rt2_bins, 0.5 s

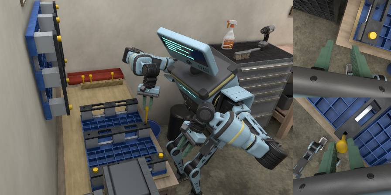R 445 9 231, 13 16 -98, 76 -64 0, 20. L 457 350 229, 37 -3 -93, -10 -100 0, 33. Base. Camera 965 873 974, -42 -71 -56, -88 48 5

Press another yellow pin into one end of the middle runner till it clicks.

0 133 128 120 129 130 128 255 128 128 128 128 128 128 178 128 128 128
